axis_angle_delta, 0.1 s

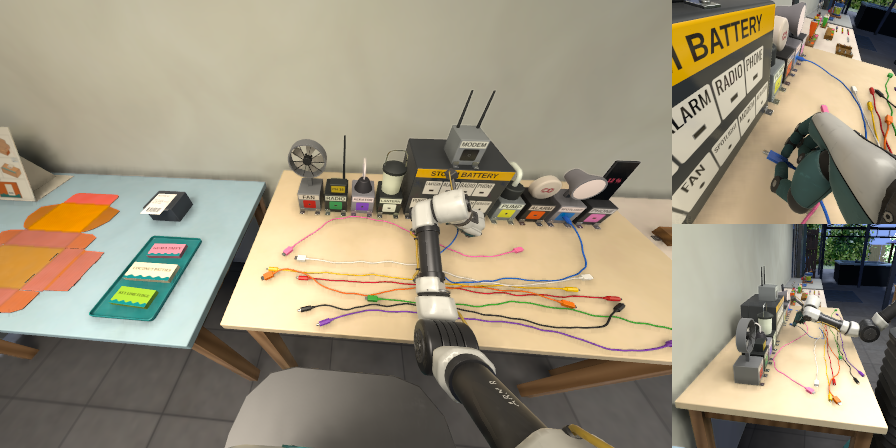R 612 -344 47, 45 1 -89, 2 -100 0, 1, tips 19 34 107, 18 56 109, 7 45 62, -10 43 56, -22 42 50. Base. Camera 94 3 582, 67 6 -74, 8 -100 -1

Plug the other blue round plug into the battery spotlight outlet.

position: 3.4 0.6 -0.9; rotation: 0.08 0.65 0.76 3.6; gripper: 0.0; thumb: 0.1 1.2 -0.6; index: 0.2 -1.2 -0.8; middle: 0.0 -0.1 0.0; ring: 0.0 0.0 0.0; little: 0.0 0.0 0.0
base: 0.0 0.0 0.0
